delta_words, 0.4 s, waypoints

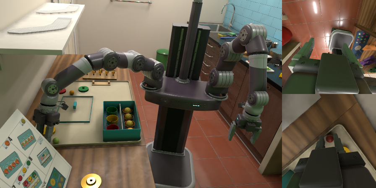R -360 648 696, -14 93 -33, -93 0 37, 33. L 525 655 780, 0 100 0, -99 0 13, 94. Base. Camera 681, 4 50 87, 100 -8 0

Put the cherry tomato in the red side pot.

R down 1 close 3 L right 0 tipaway 0 B500500500
